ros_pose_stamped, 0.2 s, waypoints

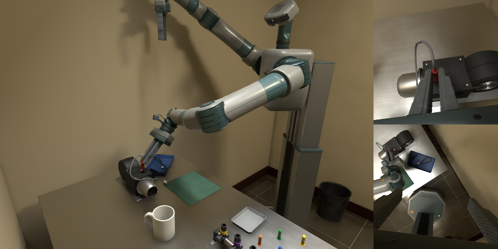R 661 -40 693, 0 0 -100, 0 -100 0, 128. L 729 277 147, 54 47 -70, 65 -76 0, 11. Camera 500 1206 658, 3 -94 -33, -100 -3 -1
right_pose: {position: {x: 0.6612, y: -0.0397, z: 0.6932}, orientation: {x: 1.000, y: -0.001, z: -0.001, w: 0.001}}
right_gripper: {position: 0.1280}
left_pose: {position: {x: 0.7292, y: 0.2768, z: 0.1473}, orientation: {x: -0.863, y: -0.321, z: -0.365, w: 0.135}}
left_gripper: {position: 0.0115}

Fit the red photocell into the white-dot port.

right_pose: {position: {x: 0.6616, y: -0.0402, z: 0.6933}, orientation: {x: 1.000, y: -0.001, z: -0.001, w: 0.001}}
left_pose: {position: {x: 0.7274, y: 0.2767, z: 0.1423}, orientation: {x: -0.851, y: -0.317, z: -0.394, w: 0.145}}
left_gripper: {position: 0.0000}
